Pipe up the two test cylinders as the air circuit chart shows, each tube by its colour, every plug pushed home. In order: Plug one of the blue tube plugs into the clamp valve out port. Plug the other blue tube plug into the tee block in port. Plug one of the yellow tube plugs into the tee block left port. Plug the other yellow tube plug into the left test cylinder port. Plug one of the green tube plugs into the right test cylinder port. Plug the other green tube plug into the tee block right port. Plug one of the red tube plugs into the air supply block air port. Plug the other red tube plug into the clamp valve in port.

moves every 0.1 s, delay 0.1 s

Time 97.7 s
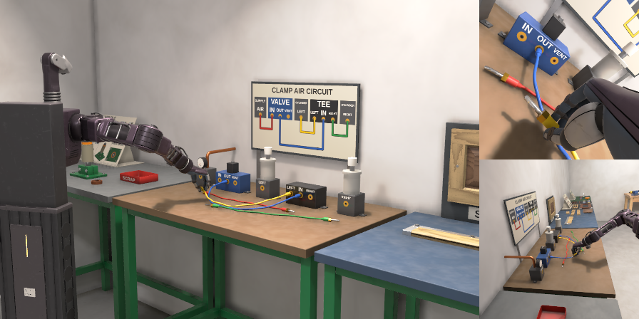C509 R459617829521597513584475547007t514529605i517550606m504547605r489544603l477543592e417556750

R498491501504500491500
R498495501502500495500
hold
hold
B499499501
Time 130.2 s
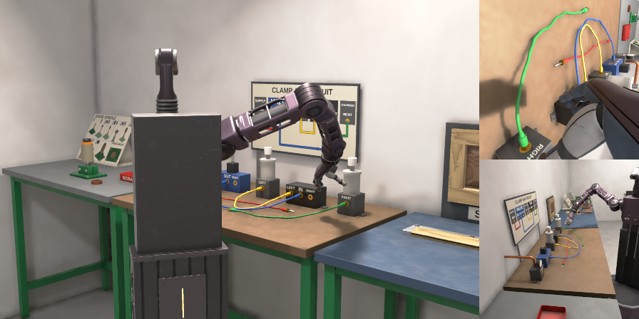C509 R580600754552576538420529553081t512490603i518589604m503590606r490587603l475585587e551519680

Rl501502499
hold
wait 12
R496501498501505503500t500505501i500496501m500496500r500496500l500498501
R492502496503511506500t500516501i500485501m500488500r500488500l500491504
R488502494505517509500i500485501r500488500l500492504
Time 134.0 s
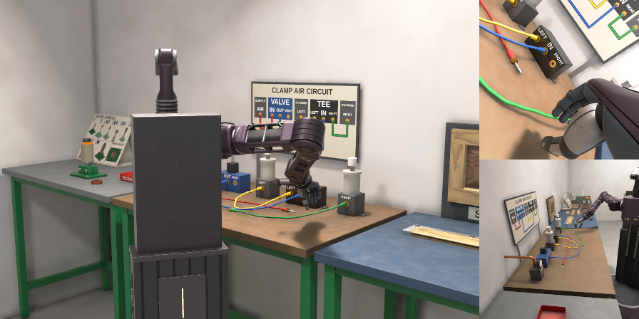C509 R558612738522596519531475592027t512519605i518559605m503559606r490560602l476561592e546541651

B513513494
B520520490
B527527487
B532532484
B537538482
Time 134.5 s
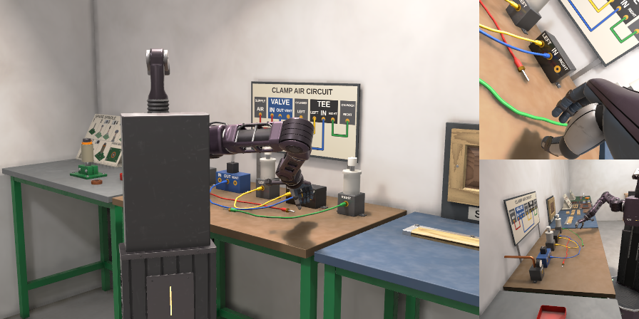C509 R550612741522596519533475591027t512519605i518559605m503559606r490560602l476561592e536541654

B542541480
B545544479
B547546477
B548548476
B548547477
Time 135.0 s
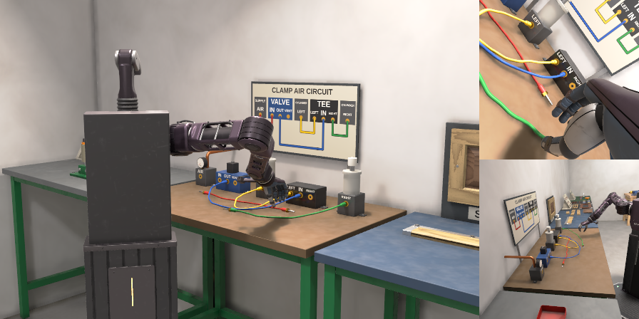C509 R527612749523596517540475588027t512519605i518559605m503559606r490560602l476561592e506541663

B548547477
B545544478
B542541480
B538538481
B533533484
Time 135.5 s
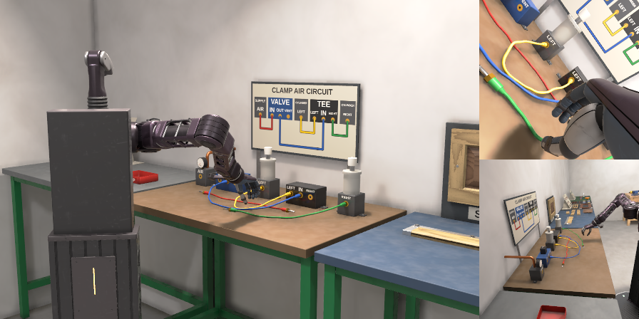C509 R503612760525596515548475584027t512519605i518559605m503559606r490560602l476561592e475541676

B527528487
B522522489
B515515492
B508508496
hold
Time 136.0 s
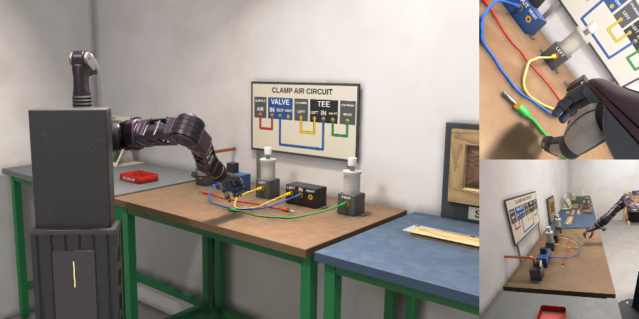C509 R490612767526596513552475582027t512519605i518559605m503559606r490560602l476561592e459541685

hold
hold
hold
hold
hold
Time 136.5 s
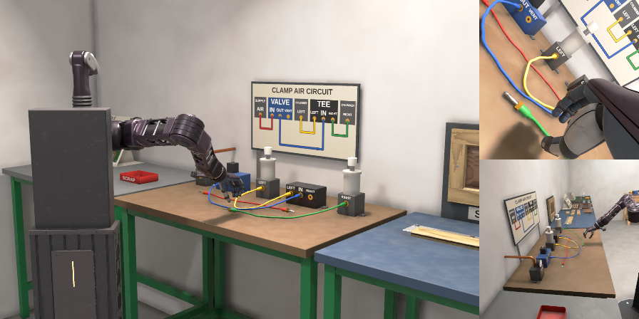C509 R490612767525596514552475582027t512519605i518559605m503559606r490560602l476561592e458541685

hold
hold
R501504507498500504500
R503509514496500508500
R506515520495500511500
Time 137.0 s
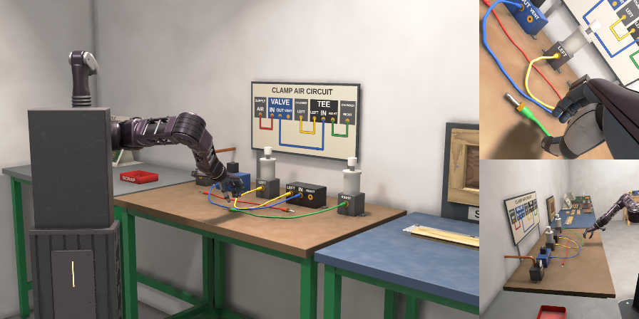C509 R490614769522597512553478582027t512519605i518559605m503559606r490560602l476561592e459540687

R507518522494500513500
R506520522494500514500
R504522519495500512500
R502520512497500507500
R501516506
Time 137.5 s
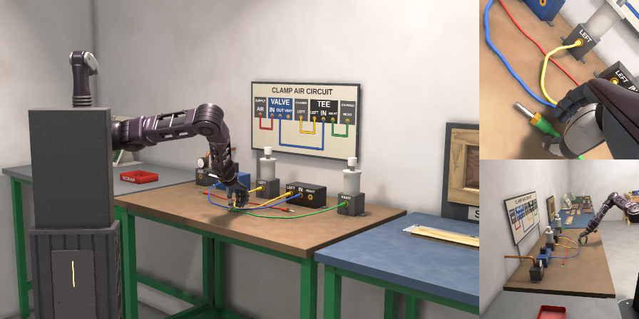C509 R493625779499600502555499583027t512519605i518559605m503559606r490560602l476561592e473535707

R500509502500500501500
R499503500
hold
hold
R499501500t500505500i500496500m500495500r500495500l501495500
R498501499499499500500
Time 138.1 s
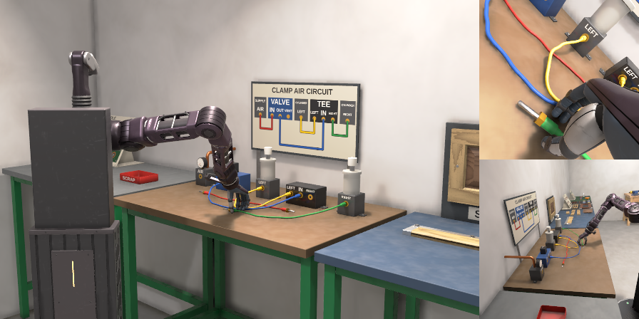C509 R493627780497600502555500583027t512520605i518559605m503559605r490560602l476561592e475538710

Rt500506500i500496500m500495500r500495500l500495500
Rt500505500i500496500m500495500r500495500l500495500
Rt500506500i500496500m500495500r500495500l500495500
Rt500507499i500495500m500495500r500495500l500494500
Rt500507499i500495500m500495500r500495500l500494500
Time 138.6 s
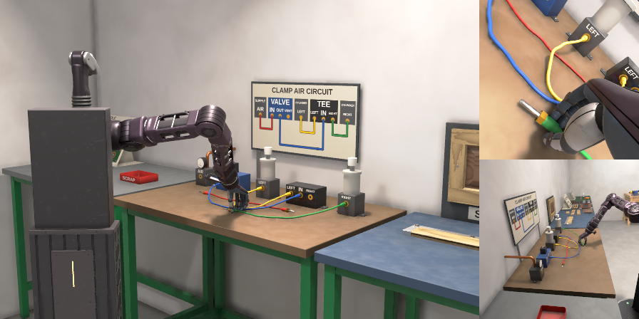C509 R493627779497600501555501584014t512525605i518552605m503551605r490551602l477552592e475537711

Rt500507499i500495500m500495500r500495500l500494500
Rt500502500i500500499m500495500r500495500l500494500
R499501500500500499500t501507498i500496499m500498499r500495500
Rt501515495i499492497m500497498r500495499
R499499500t502522492i499488496m500495497
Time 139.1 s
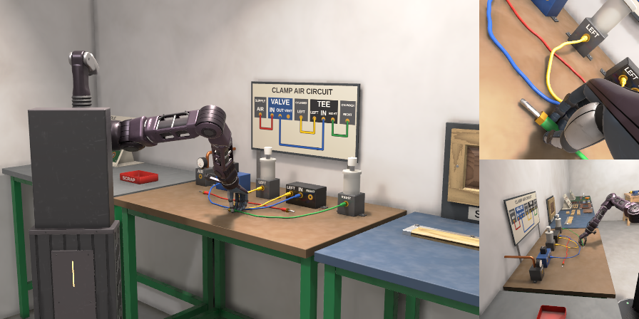C509 R493627779498600501554500584009t513526605i518550605m503546605r489544603l476544592e475537711

R499491501502500499500t502523492i499488496
R499483500504500497500
R498479499508500493500
R497480498512500490500i500487495l500499500
R497483498514500490500t502522491
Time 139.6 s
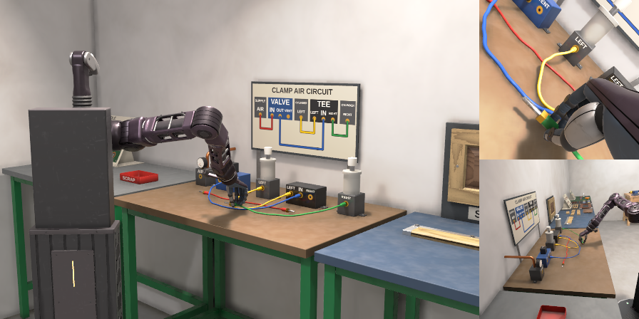C509 R493620779505599510554489583007t513528605i517550606m503546605r489544603l476543592e472537704

R498486499513500490500
R498489500510500492500
R498491500508500494500
hold
hold
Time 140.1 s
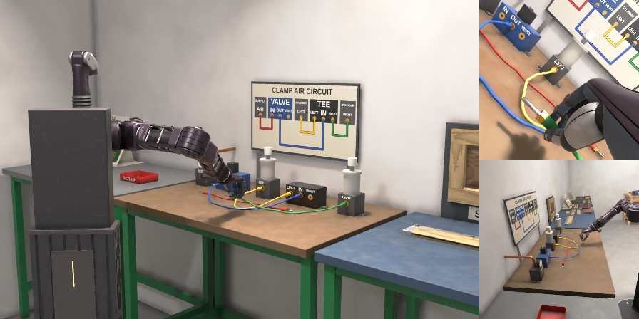C509 R493614779519594529551465579007t513528605i518550606m503546605r489544603l476542592e462551689

R499500501
hold
B501499500
B506493499
B515482496
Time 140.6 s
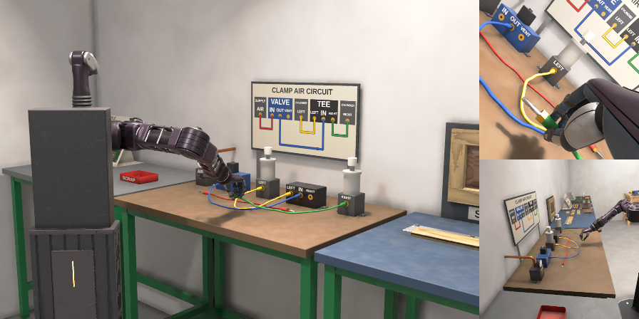C509 R493614779519594529551465579007t513528605i518550606m503546605r489544603l476542592e462552688

B523474495
B523475495
B515484497
hold
hold
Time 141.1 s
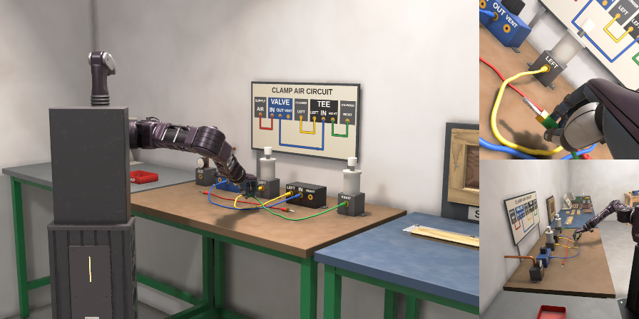C509 R506615789519594528552466578007t514529605i518550606m503546605r489544603l476542592e472552697

hold
hold
R502502504500500500500
hold
hold
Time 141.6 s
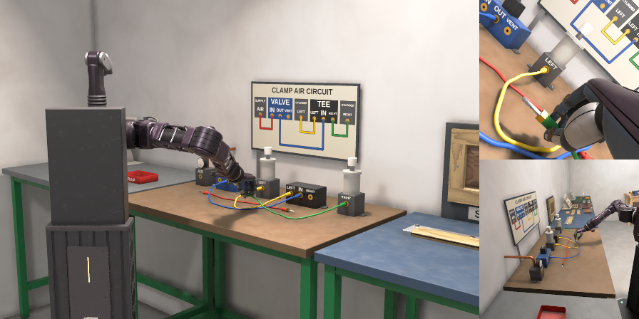C509 R504614787519594529552465578007t514528605i518550606m503546605r489544603l476542592e471552696

hold
R503498500500505501500
R509498500500511503500
R513497499499517505500
R516496497499521506500
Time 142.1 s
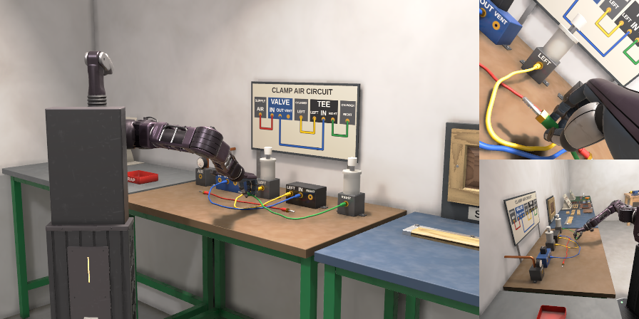C509 R507613786519594527561467572007t514528605i518550606m503546605r489544603l476542592e472552697

R518495497499523506500
R520495497499524506500
R520496497499524506500
R519497497499524506500
R519497497499525506500
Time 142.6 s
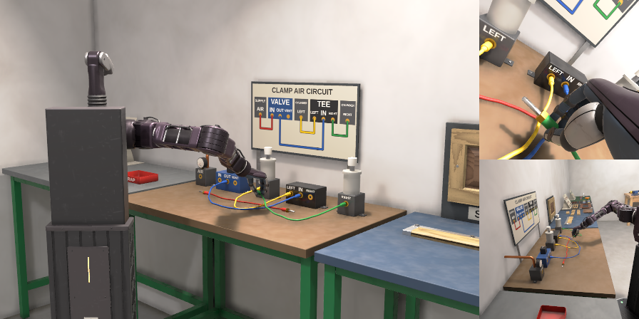C509 R517611784518597518589477539007t514528605i518550606m503546605r489544603l476542592e477552703

R520498497499525507500
R520500497499524507500
R520501497499524506500
R520501497499525506500
R520502497499525506500
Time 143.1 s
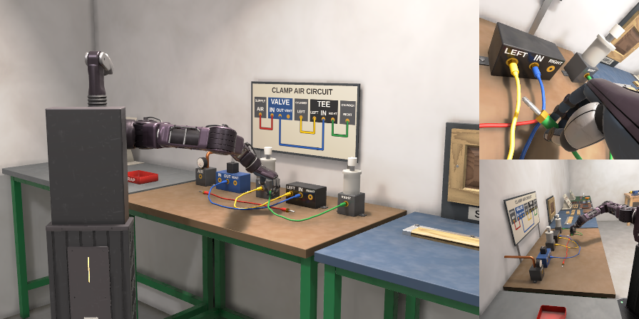C509 R528612781511599510599490495007t514529605i518550606m503546605r489544603l476542592e483553713

R522503496499524506500
R526505495499524506500
R531508493500523506500
R534510493499520505500
R530509494499516504500
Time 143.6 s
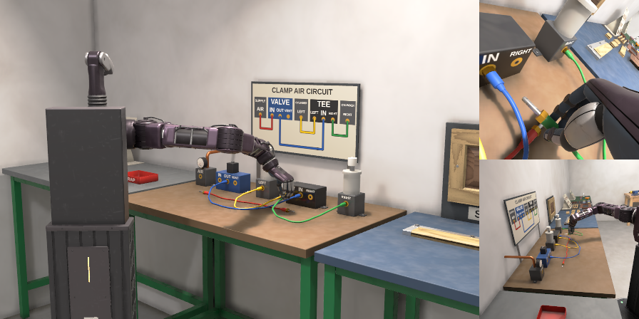C509 R543615778502600506588501452007t514529605i518550606m503546605r489544603l476542592e489554726

R523506495500511502500
R512503497500506500500
hold
hold
hold
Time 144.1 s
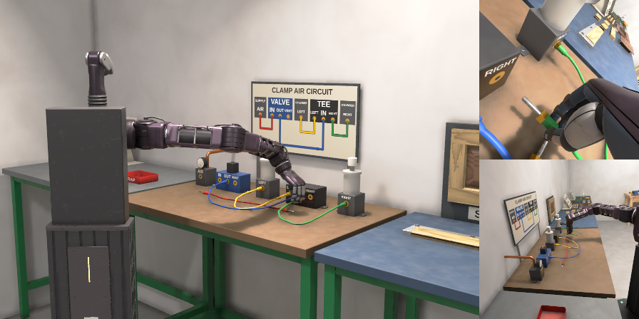C509 R551618776499600505580504440007t514529605i518550606m503546605r489544603l476542592e491554736

hold
R499500500
R499501499
hold
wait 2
R504498508
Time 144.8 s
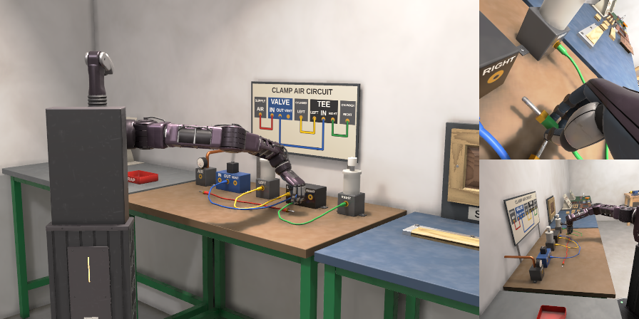C509 R551618776500600505580503440007t514529605i518550606m503546605r489544603l476542592e491554736

R509498515500499501500e505497524
R511499518
R510499516
R507498511
R504498507
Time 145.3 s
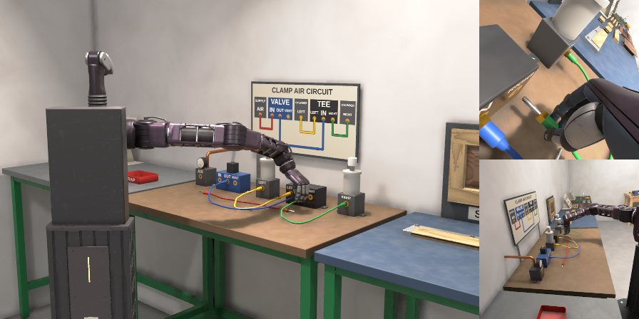C509 R556618783498600505581504441007t514529605i518550606m503546605r489544603l476542592e493554745

R504499506
R505499506
R504499507
R503499507
R503499507
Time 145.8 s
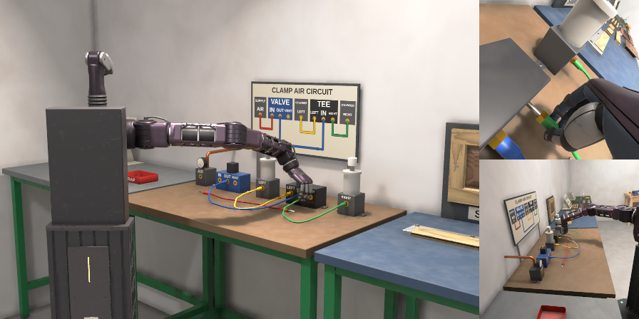C509 R559618786498600505580504441007t513528605i518550606m503546605r489544603l476542592e493554751

R503499508
R503500508
R503500507
hold
hold
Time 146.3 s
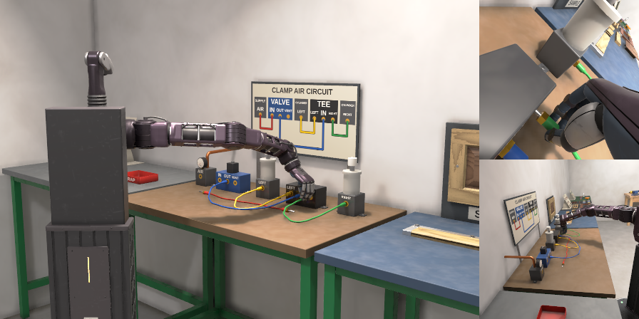C509 R561618788498600504580504441007t512528605i518550606m503546605r489544603l476542592e492554756

hold
R499500502t503522492m501494498
R499499501501500499500t502516495i500491497m501498499r500501500l500504500
R498499500506501495500t501504498i500499499m500504500r500507500l499509500
R497500499511502491500t501496499i500505499m500509499r500511500l500515500
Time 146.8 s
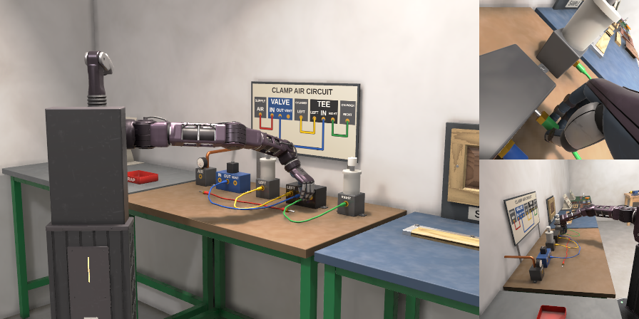C509 R561618787499600505580504441008t512528605i518550606m503546605r489544603l476543592e492554755

R496500498514502489500t501495500i500506500m500509500r501509499l500510500
R496499498514502489500t501495500i500505500r500506499l501506499
R495499498514503489500t500497500i500502500m500502500
R495500498514503489500t500499500
R496501498515502489500l500501500
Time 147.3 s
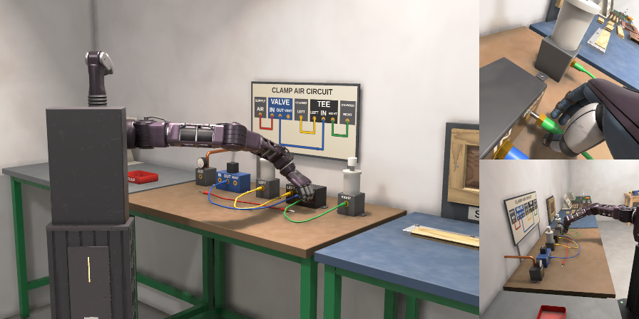C509 R560618787518594527578503438021t513523604i518556605m503556605r489556602l477557591e492553740

R496501498514502489500
R496501499514502489500t500501500
R496501499513502490500
R497501500509502494500
hold
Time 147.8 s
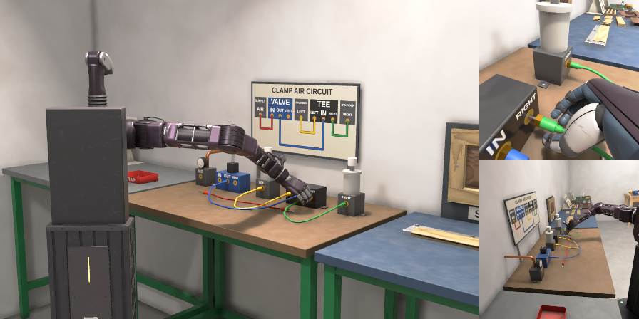C509 R559618787537579549577504436020t513523604i518556605m503556605r489556602l477558591e490554730

hold
hold
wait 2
R499498500
hold
hold
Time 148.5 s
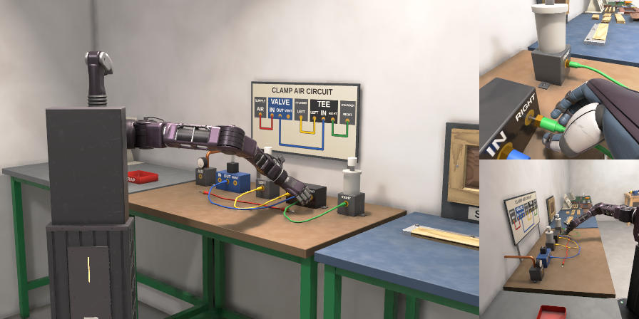C509 R559618787539577551576505435020t513523604i518556605m503556605r489556602l477558591e490555729

hold
Rt500505500i500495500m500496500r500496500l500495500
hold
Rt500505500i500495500m500496500r500496500l500495500
Rt500505500i500495500m500496500r500495500l500495500
Ri500499500m500496500l500495500
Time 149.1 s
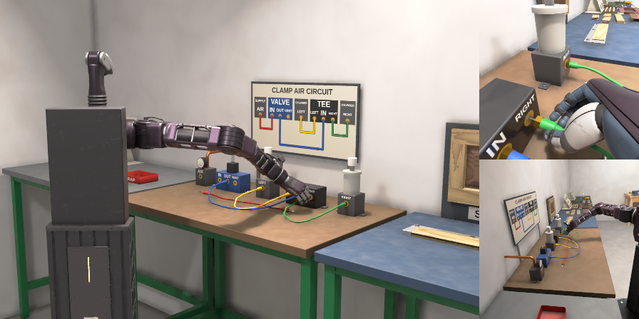C509 R559618787539577551576505435011t513528605i518551606m503552605r489552602l476552591e490554729

Rt499500500m500496501r500495500l501495500
Rm500495500r500495500l501495500
Rt501513495i499491497m500498498l500497500
Rt504535482i499480492m501493495l500499500
Rt508546467i498473486m501488493
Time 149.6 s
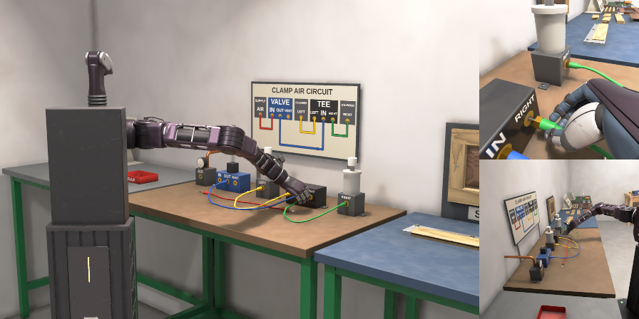C509 R559618787539577551576505435006t513530604i518550605m503548605r489544602l477545592e490554729

Rt506538475i496478489m501489494
R499501502t506539471i493477488m501486493r500499500l500499500
Ri496474486m502484492r501498500
R500502502t505537471i497473485r501497500l500498500
R502502505t505537470m501483491
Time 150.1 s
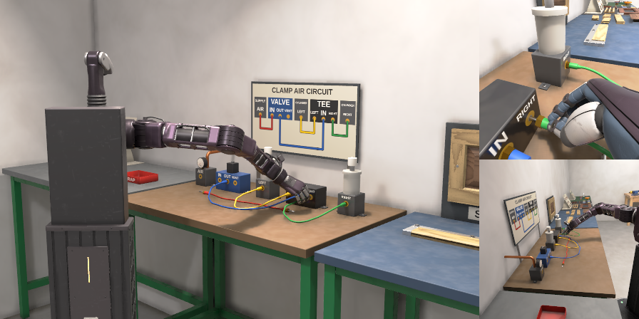C509 R559617787539576551576504435000t516538602i519549606m504551606r489545603l477545592e490554729

R503502510t505538469i497472484m499482491
R505502512t506539468
R506502513500499500500t506539467i497471484
R506502514t507540465i497471483m499481490
R506503515t507541464i497471482
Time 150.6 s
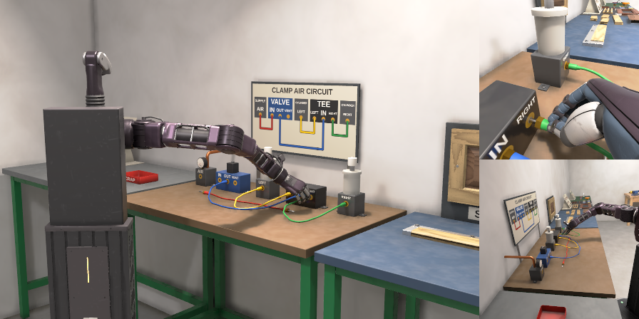C509 R560617787540577550575504434000t515537603i518547606m505551606r489544603l476544592e490555731

Rt507542463i497470482r500497499
Rt508542462i497469481m501481490l501499500
R505503512t508543461i497468480m501480490
R506503513
R507503514
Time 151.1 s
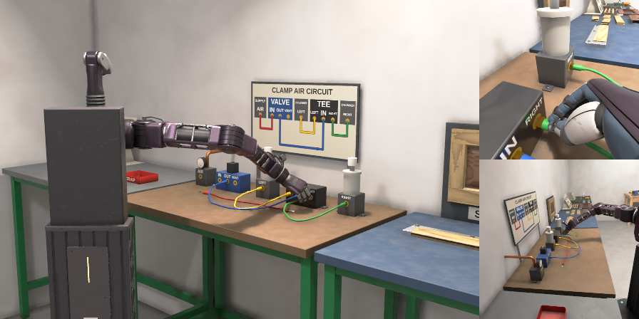C509 R561617790540577550575504434000t515538602i518548606m503550606r489543603l477543592e491555734

R508504513
R509504513
hold
hold
R505505508m502481490r501497499l500499500
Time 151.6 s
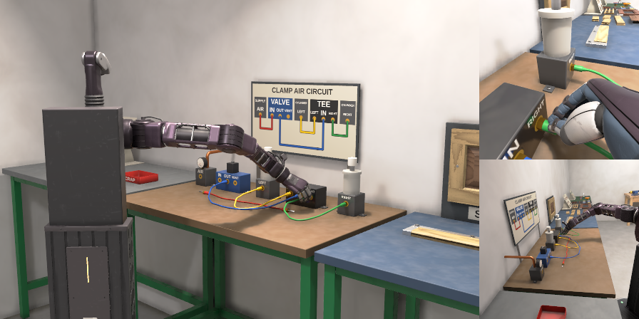C509 R562616790540577550575504434000t514538602i518547606m502550606r489543603l477543592e491555735

R502505504t505535475i498478488m502486493r500502500l499503501
R500505503t500510494i499497497m501499497r500509500l499511501
R499504502t498484502i499510499m500508499r500512500l500517500
Rt497478502i499512499m500508499r501515499
R499501500t497476502i499512500m501508500r501510499l501507499
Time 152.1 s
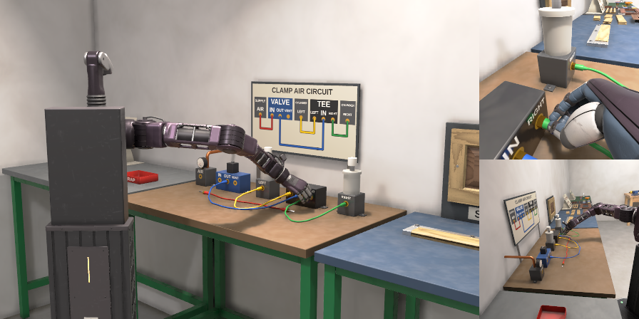C509 R561617790539576551576504435008t515533603i518552605m503555605r489553603l476556593e491555733

R494491495t498488501m501504500r501505499l501504499e497502488
R489482489t500498500i500501500m500501500r500501500
R486476485t500503500i500498500m500499500l500501500
R485473482
R485473482
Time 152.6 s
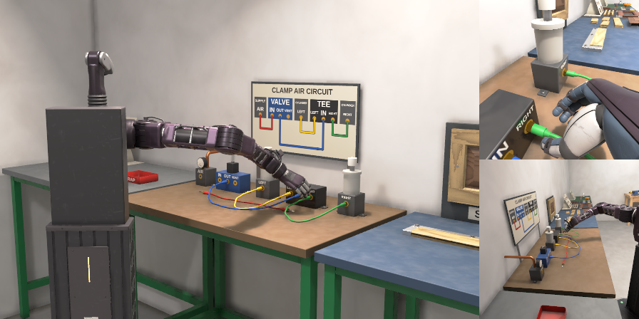C509 R557610785539577551576504435029t512519604i517560605m503560605r489560602l477561592e489554725

R486474484
R489479487
R491484491
R495491495
hold
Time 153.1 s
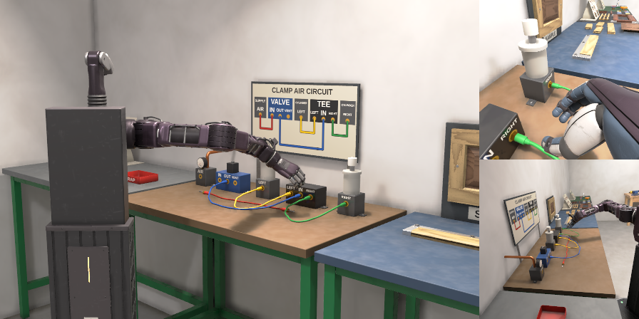C509 R552599777539577551576504435027t512520604i517559605m504560605r489560602l477561592e484550713

hold
hold
hold
R493501500496496499500
R487503499492491497500
R482505497488486496500
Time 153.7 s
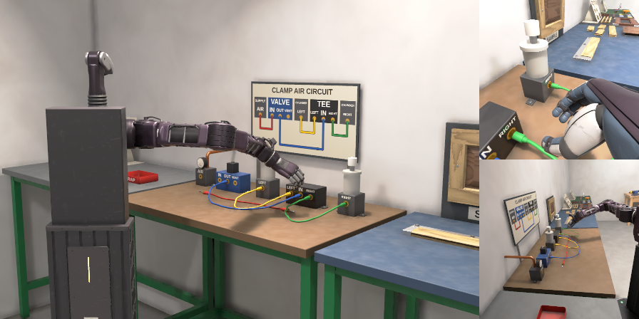C509 R550599777538578550579501438027t512520604i517559605m504560605r489560602l477561592e483550712

R478507496484482495500
R475508495482480495500
R474509495482480495500
R473510496482479495500
R473511496482479495500
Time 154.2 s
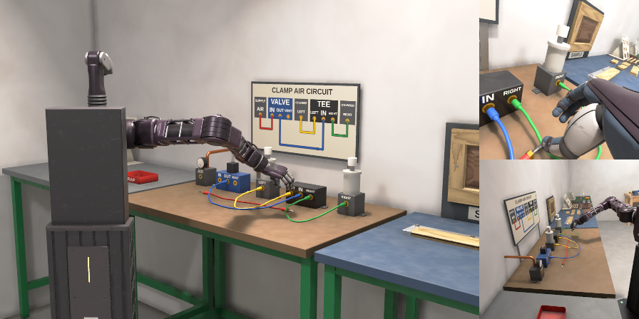C509 R538604773531588536594479472027t512520604i517559605m504560605r489560602l477561592e479544707

R474511495482479495500
R474512495481479494500
R475512496482481495500
R477511497485483496500
R482509498488486497500
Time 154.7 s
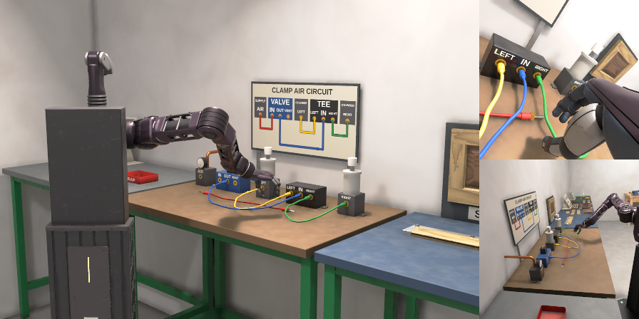C509 R525610770530594517593467516027t512520604i517559605m504560605r489560602l477561592e477538705

R487506498492490498500
R492503499495495499500
hold
hold
hold
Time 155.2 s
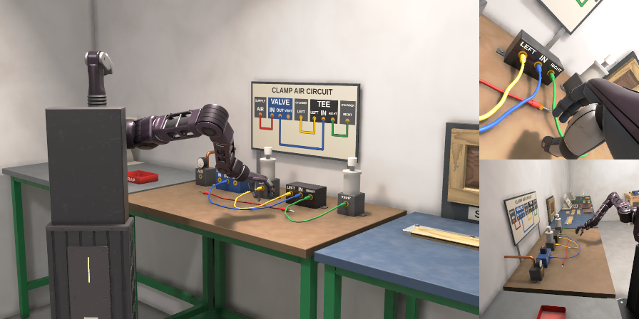C509 R520612769531595510589467531027t512520604i517559605m504560605r489560602l477561592e476536705

hold
B500501501
R499500501 B502503508
B504508521
B507515537
B510521550
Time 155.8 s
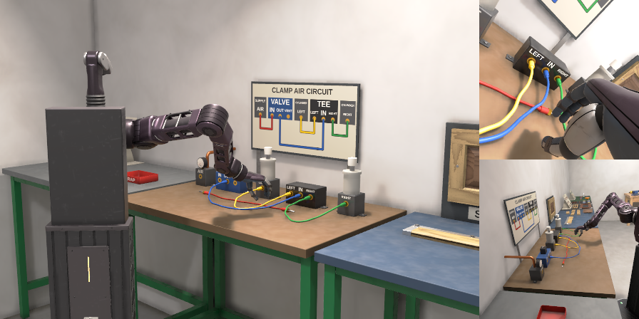C509 R516613776530595512588468535027t512520604i517559605m504560605r489560602l477561592e476536709

B512525560
B513527567
B514529571
B513528569
B512527565
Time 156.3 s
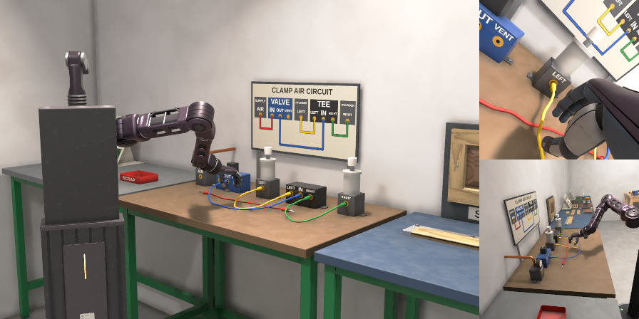C509 R486613814527595519577467555027t512520604i517559605m504560605r489560602l477561592e464536738

B511524558
B509519548
B507514535
B504507519
hold
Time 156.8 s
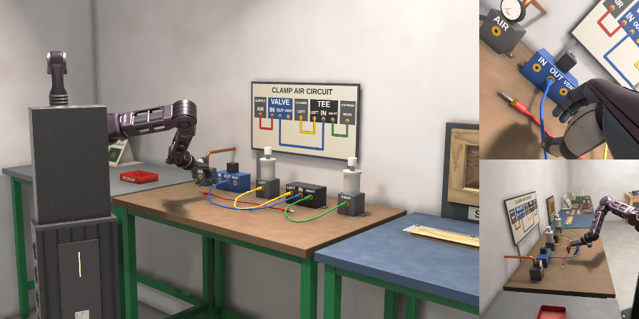C509 R458612838523595523565467568027t512520604i517559605m504560605r489560602l477561592e449536760

hold
hold
hold
hold
hold
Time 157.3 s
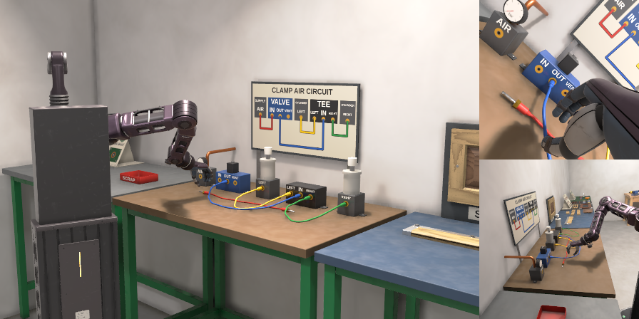C509 R458613838523595523565467568027t512520604i517559605m504560605r489560602l477561592e448536761

hold
hold
R498500512497500503500
R498501524494500506500
R497503537491500510500
R496505544490500512500
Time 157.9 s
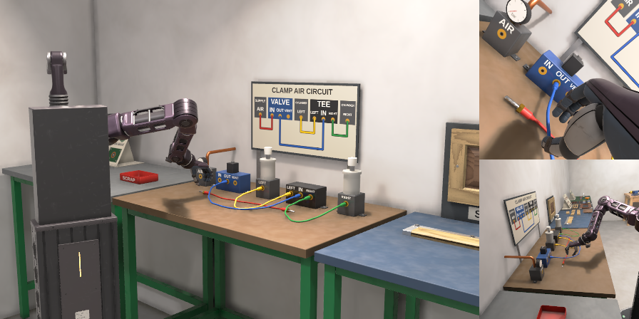C509 R458613842519596519567473570027t512520604i517559605m504560605r489560602l477561592e448534767

R496511543490500512500
R496517535491500510500
R498522519495500507500
R500524505498501503500
R504518495499501501500
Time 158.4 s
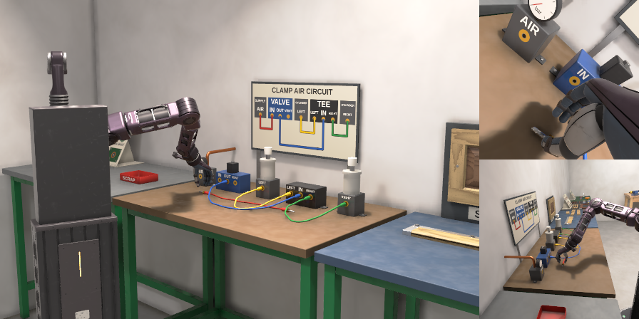C509 R456621861499600503569499572027t512520604i517559605m504560605r489560602l477561592e447535789

R508511491
R510505489
R511502488
R510502488500500500500
R509503490
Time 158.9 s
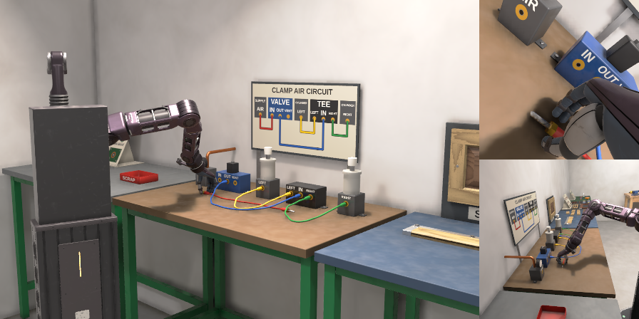C509 R460627857498600502570500572027t512520604i517559605m504560605r489560602l477561592e447537789

R505502494
hold
R500500498t501508499i500497500m500499500r500495500l499495500
Rt502518495i500492498m500496499
Rt503525491i500487497m500493498r500495500l499496500
